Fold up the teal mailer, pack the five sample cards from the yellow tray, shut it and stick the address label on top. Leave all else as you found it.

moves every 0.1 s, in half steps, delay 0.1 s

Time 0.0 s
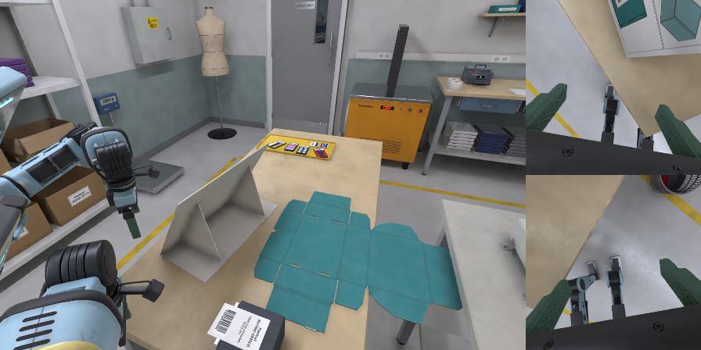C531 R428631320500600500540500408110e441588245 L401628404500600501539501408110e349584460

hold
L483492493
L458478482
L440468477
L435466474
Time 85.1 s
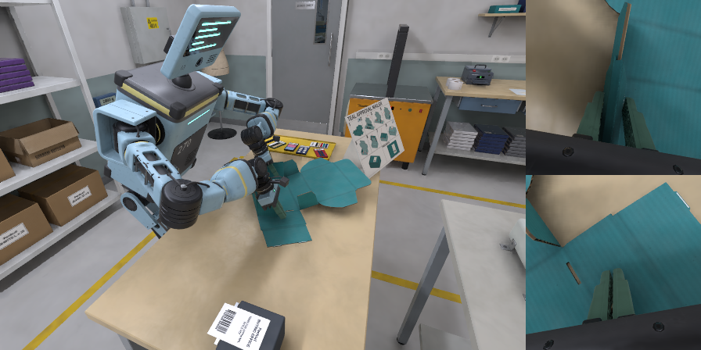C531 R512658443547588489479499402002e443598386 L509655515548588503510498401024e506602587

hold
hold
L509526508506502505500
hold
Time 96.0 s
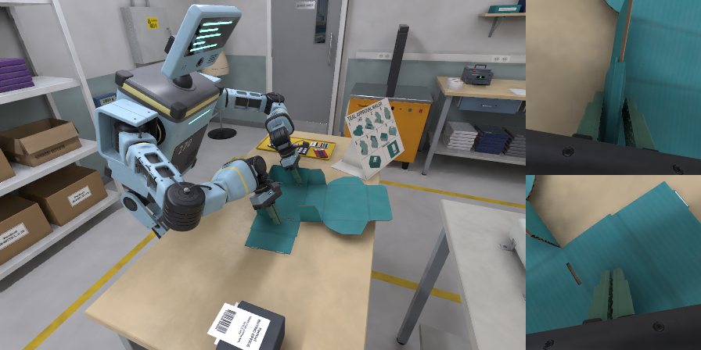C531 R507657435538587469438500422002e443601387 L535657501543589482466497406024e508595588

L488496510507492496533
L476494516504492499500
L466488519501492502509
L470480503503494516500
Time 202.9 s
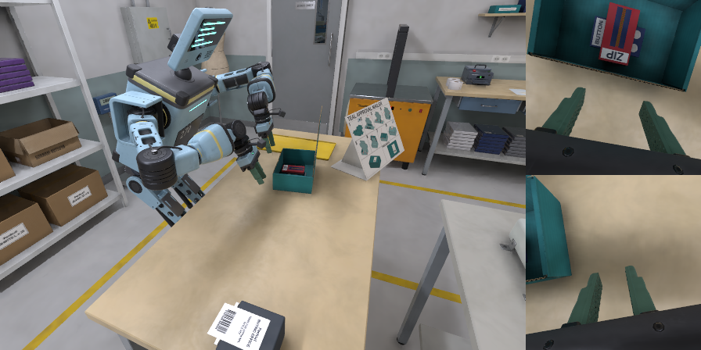C531 R493634469546588490477500403030e422587413 L504628525526596494477500403068e496561604

hold
hold
hold
hold
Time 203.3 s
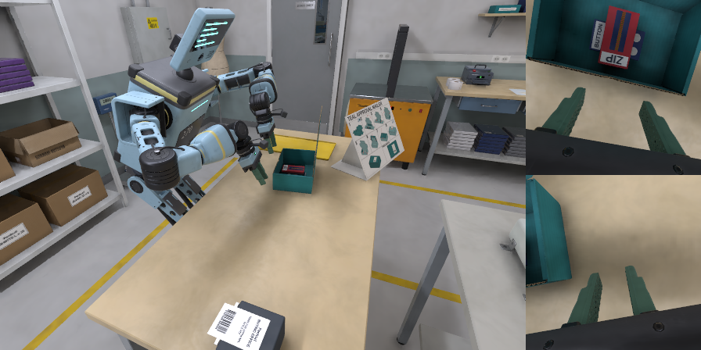C531 R495635469545588490477500403030e423587413 L506628525525597494477500403068e497561604

hold
hold
R524486472510516506500 L528494541496488507500
R551472445520530514503 L557488583491476514497
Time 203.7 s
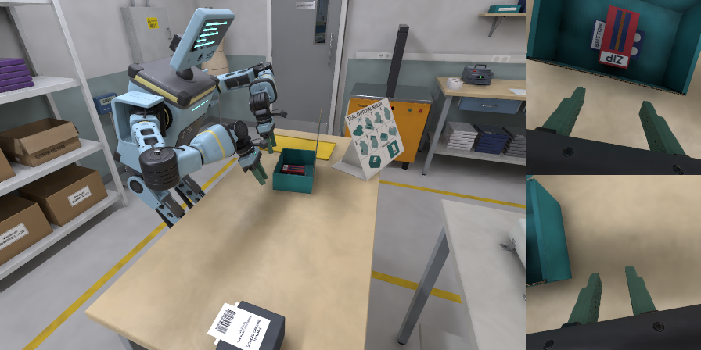C531 R495635469545588490477500403030e423587413 L506628525525597494477500403068e496561604

R563464436525536517500 L571488602490472517500
R561464436525536517503 L569488601492472516500
R558466433526538516500 L568486597492472516500e486508588
R555466436527540518500 L568486597492472516500e483506578
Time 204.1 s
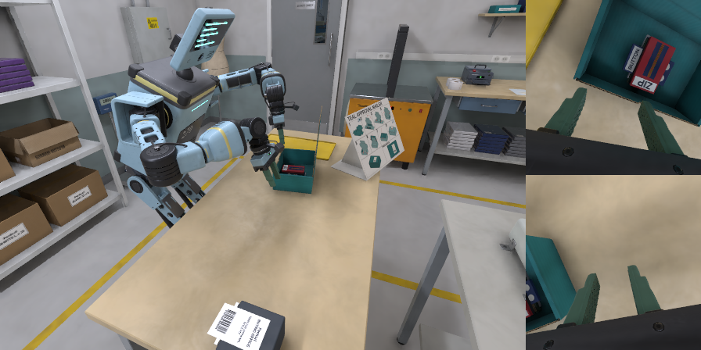C531 R507628456533594495453512412036e425585414 L519626545515598491497492400065e496564625

R547470448529544520500 L569486599492472516500
R538476460529546520504 L569486599490470519496
R528480471529546520500 L566482597487464522500
R520486481530546522503 L564480596485458524497
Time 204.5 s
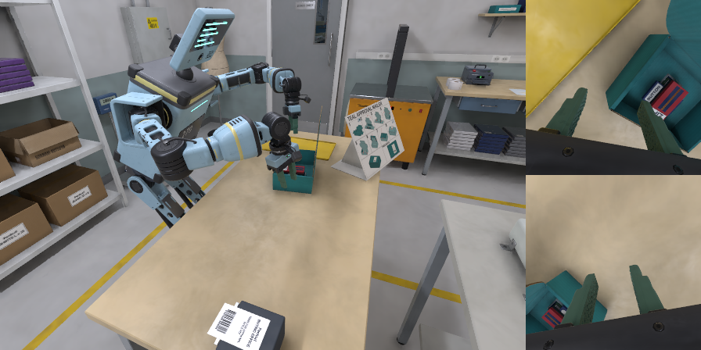C531 R516621445520598509426521436040e433582419 L534623566505599486520485403061e492567640

R520484499532546521500 L561476592484450528500
R526480516531546519500 L557474583483444533497
R537474536529546520500 L555474551480442536500
R547466553530546522505 L556474509480440536500
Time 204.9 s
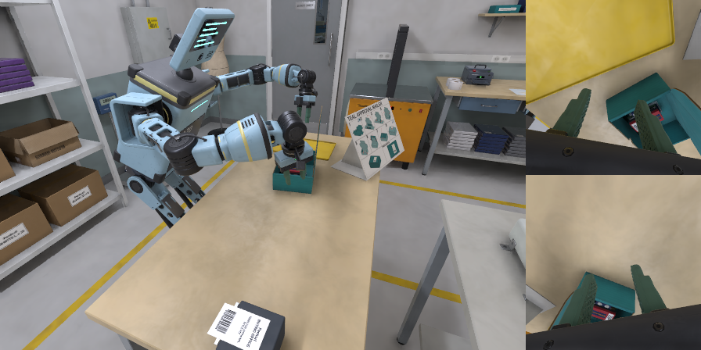C531 R521618444511596527406519470043e440581424 L547618586491596473557483420055e490570647

R556462565529544520500 L553478455480442536500
R560462570527540518500 L549478412481444533495
R557462569524536515500 L545482393483448531500
R553462566522534513500 L541482394484454528500
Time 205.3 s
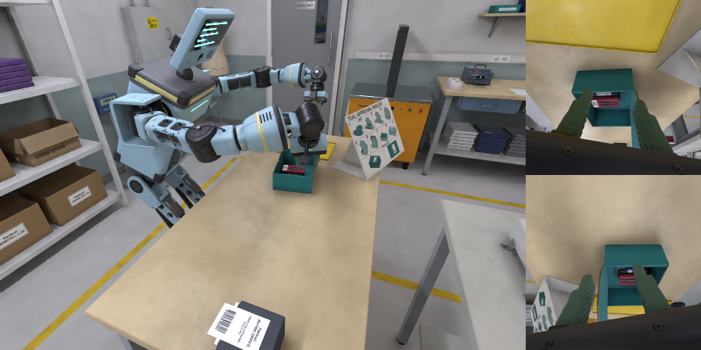C531 R533610458508589545400506505048e453578438 L558612579483586453589493455050e496572632

R535474545516524508500 L528488426490468519500
R515490519507510504500 L511496467
L503500495
hold
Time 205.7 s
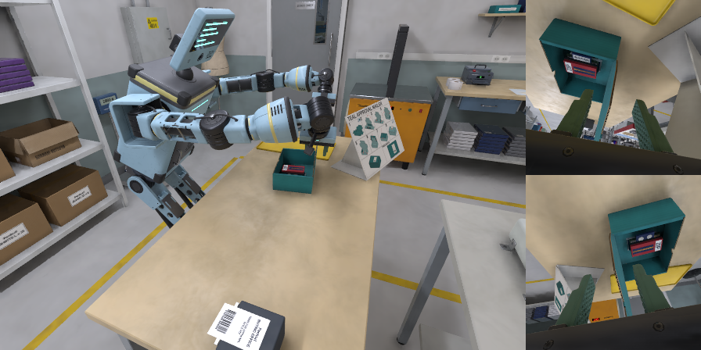C531 R540605467510584554403497523048e460574449 L564610563484580442597503477050e498573615

hold
hold
L502500500
R501502498
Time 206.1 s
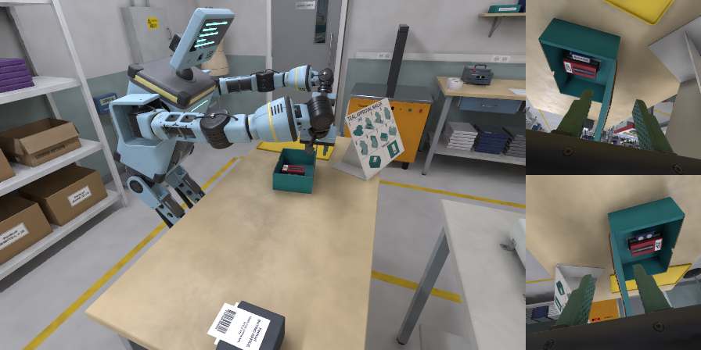C531 R540604467510584554403497523048e460574450 L564610563484580442597503477050e498573615

L502500500
hold
hold
hold
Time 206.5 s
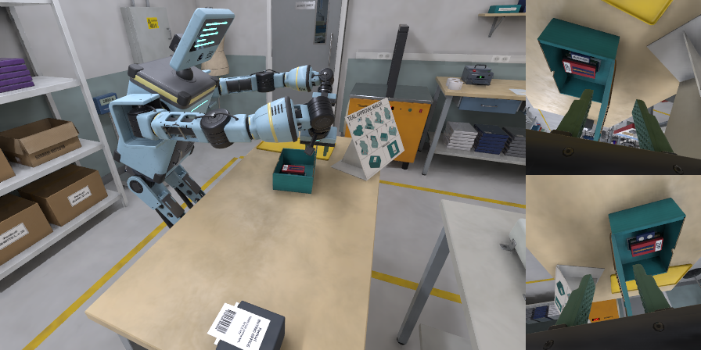C531 R541605467510584554403497522048e461574450 L564610563484580442597503477050e498573613

hold
Re494488493
Le500496500
hold
Re495486497
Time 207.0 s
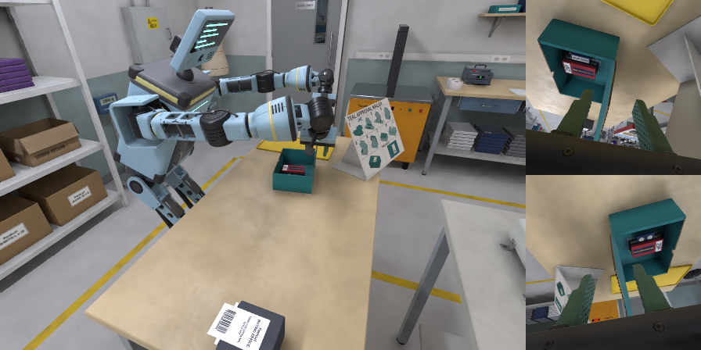C531 R541605467510584553403497523048e460572449 L564610563484580442597503477050e498573614

R498506500e494484493
Re497484497
R500496500
Re500490502
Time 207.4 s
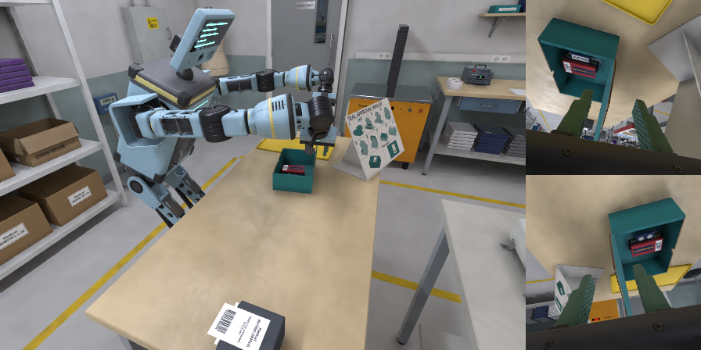C531 R541604467510584554403498522048e459568449 L565609563484580442597502477050e498572613

Re499480502
hold
hold
R500500500
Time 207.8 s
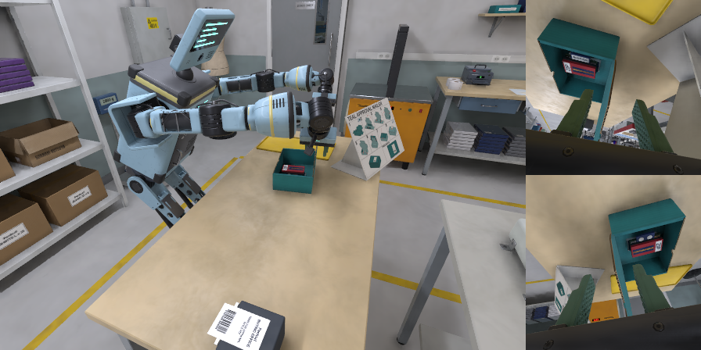C531 R541605467510584554403497523048e459566449 L564610563484580442597503477050e498572613

hold
hold
R500504502 L500504498
R500520516 L495522487498498500500
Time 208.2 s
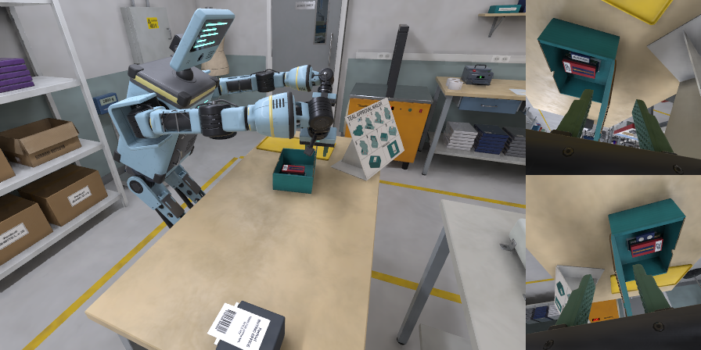C531 R541605467510584554403498522048e459566449 L564610563484580442597503477050e498572613

R501540531500500500496e497506488 L490542474498498500494
R504552536 L488550466
R505548532 L490546465
R502530518 L495530479
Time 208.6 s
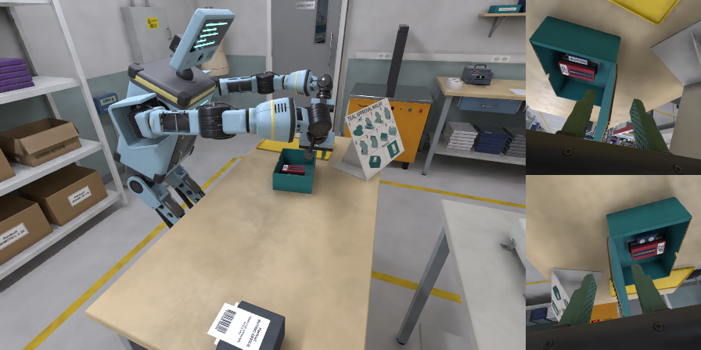C531 R541612472510584553403498522044e459568448 L563617558484580442597503478044e498576617

R499510506
hold
R500500500500500500460 L498500500500500500460
R502500500500500500460 L500500500500500500460
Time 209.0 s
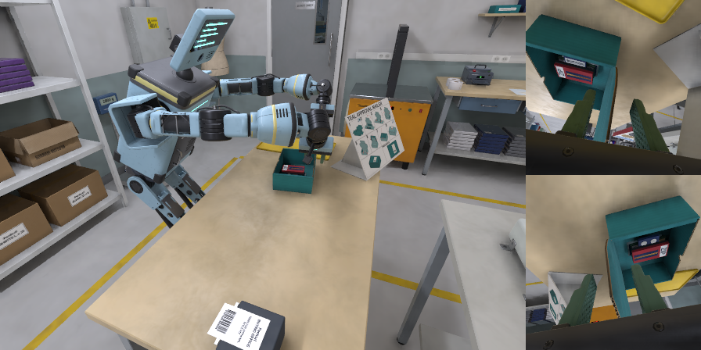C531 R541616475510584554403498523044e459569447 L562621556485580441597503478044e499578616

R500500502500500500460 L500500500500500500460
R500500500500500500473
hold
hold
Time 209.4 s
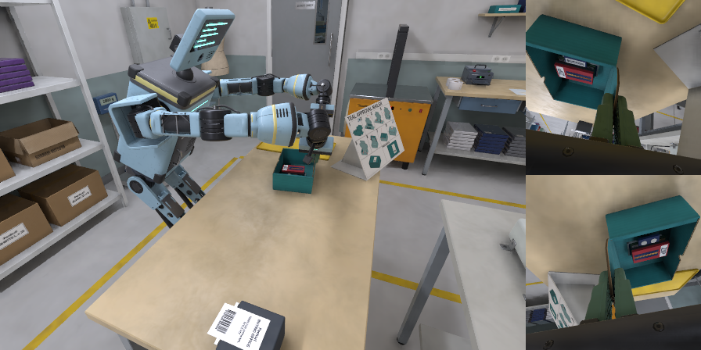C531 R542616475510584554403498523002e459569447 L562621556485580441597503478003e499578617

hold
hold
hold
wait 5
R494500501500514500500 L494498501502484501500
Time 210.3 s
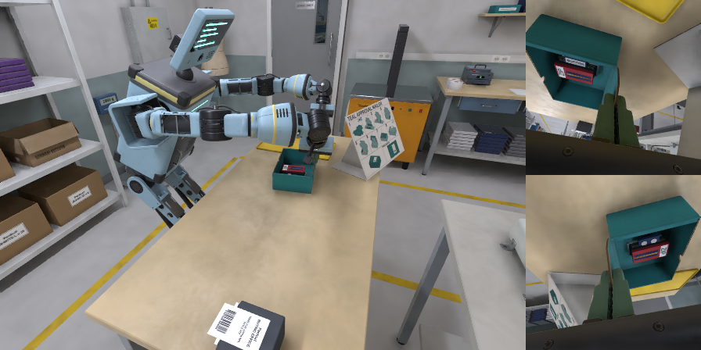C531 R542616475510584554403497523002e459570448 L562621556485580441597502478002e499578617

R489500505498530500500 L486498503502468501500
R485500506498538499500 L480498503502462500500
R483500508498544499500 L480498501502456501500
R481500508498550500500 L477498497502450501500
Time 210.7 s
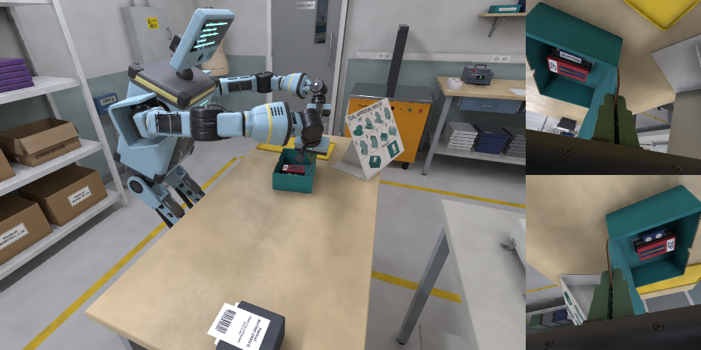C531 R540616476520584550408498540002e452566439 L560621556496580440600502496002e496576630

R482500512500554500500 L476498495503446503500
R483500514500554500500e468442487 L476500493503446503500e484454537
R483500516498554500500e479436505 L477502491501446504500e484448518
R485500516499554502500e486450510 L477502489501446504500
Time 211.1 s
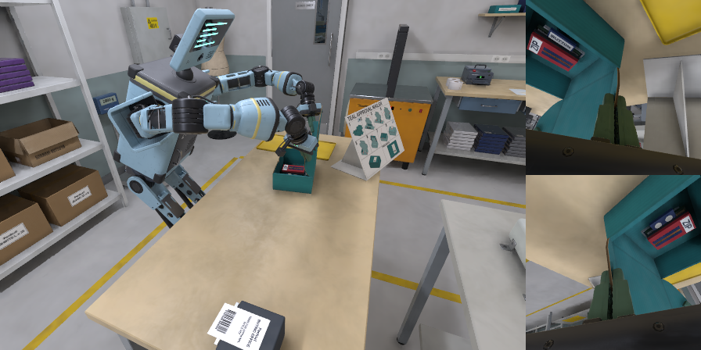C531 R536616478538584538431498572002e444556432 L555621555520580444594501534002e492569643

R490500517500552502500e495462515 L481502488503446505500
R492500518500550502500e501466522 L482502486501448506500
R494500520498552500500e508474527 L482504486501446506500
R494502520498554500500e515484529 L484504483501446506500
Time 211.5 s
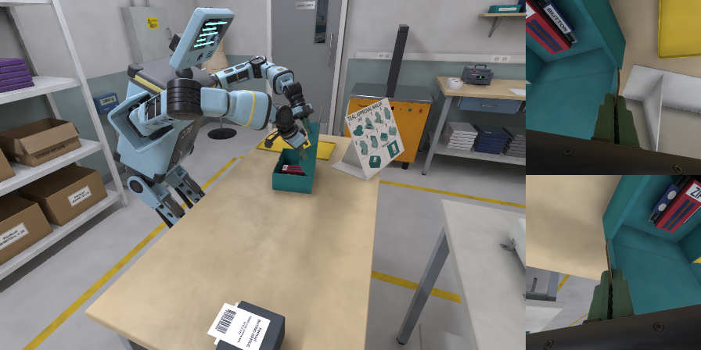C531 R534615482549585520464499593002e442546436 L551621553540580456573500568002e490557641

R497502521500554502500e522492532 L486504483501446506500
R501502520500554500500e528504532 L489504480501444504500
R503502520499554502500e533510537 L491504480501444506500
R503502520498552500500e533504546 L492506481499448504500
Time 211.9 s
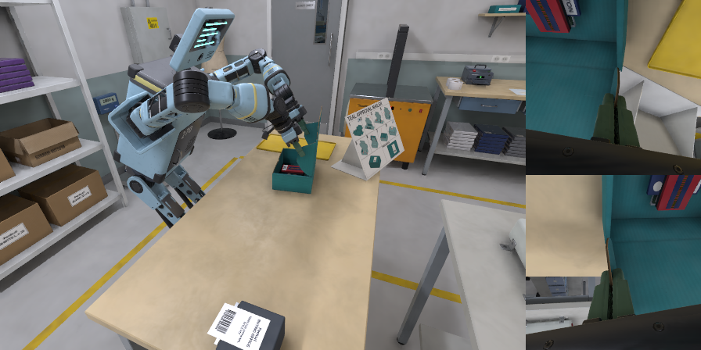C531 R533615486553585498504500600002e446544442 L548620549555580477540499592002e491549629

R493508514498534490500e518502524 L488512491497464495500e508504463
R481514507497514478500e500508492 L482518500494486483500e505512495
R474518504496502474500e493512481 L479522507493496477500e504512509
R474520504494500475500e497520480 L479522507493498477500
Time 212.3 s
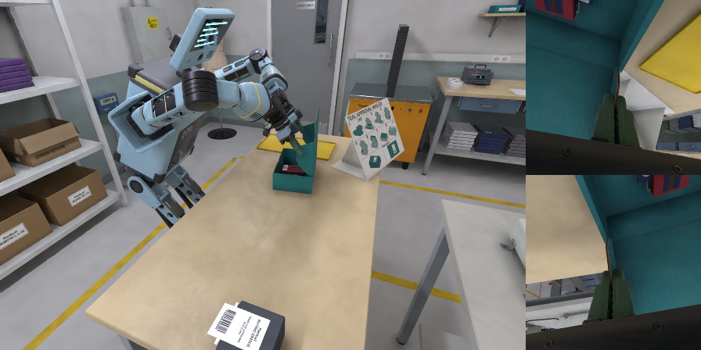C531 R532616489558580483529500596002e450545447 L546621546566574490516499599002e492548620

R476522504496502474500e504534481 L483524508493498477500
R476522504496502474500e506538482 L483526508493498477500
R476524504496502476500e508530492 L483526508493498477500
R478524503496502476500e510526498 L485526508493496477500
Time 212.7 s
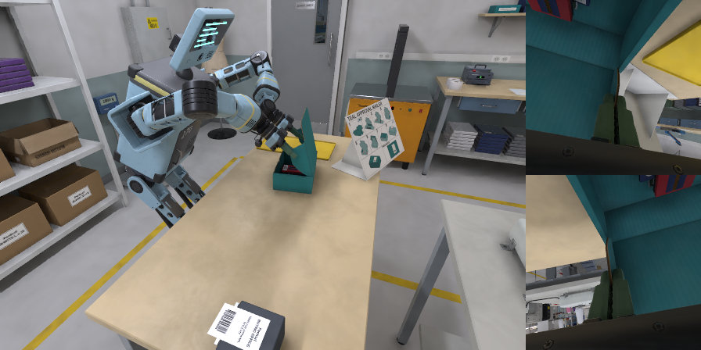C531 R527620490574563479528499596002e450550443 L542625547580558486517501599002e493552621

R478526503496500474500e515534505 L485528508492496475500
R480526503496500476500e515534503 L487528507493498477500
R487518497497494486500e503518495 L494520508499506486500
R492510494493486497500 L498514511505512495500e495478495
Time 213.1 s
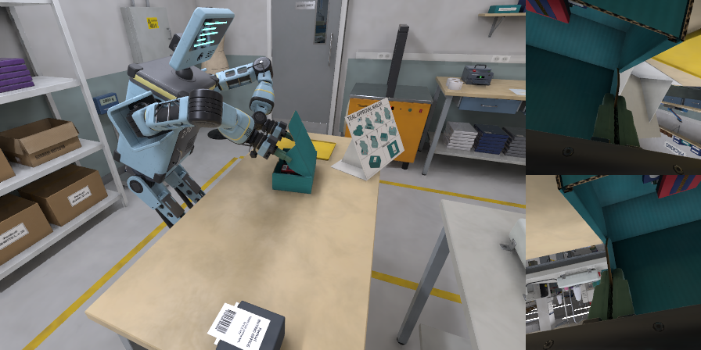C531 R522624492586545476528498596002e454557444 L538629548591539483517503598002e496560618

R496504493497488505500 L502508508507510503500e491462490
Le497484495
L501508504
hold
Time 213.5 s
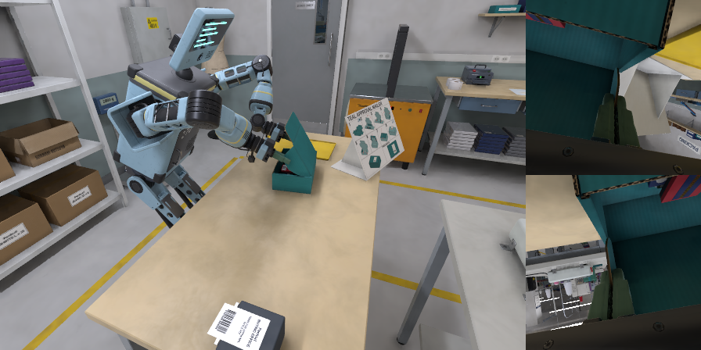C531 R521625491588543480521502598002e452556443 L538629549591536478525499597002e495556616

R500504500503500503510
hold
hold
hold
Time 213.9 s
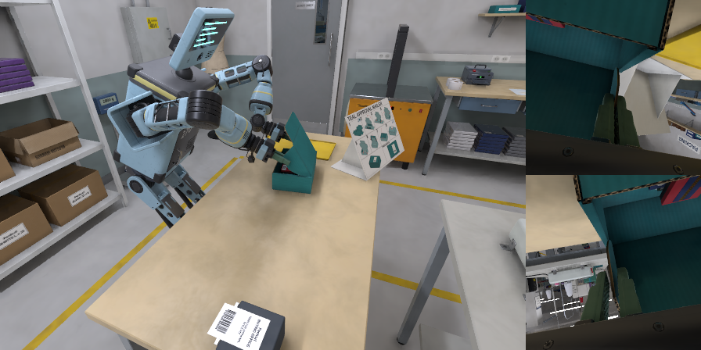C531 R521625491588543480521502598012e452556442 L538629549591535478524499597002e495556616

R500500500502500501512
hold
R496498501500500500500
R463482511500502500500
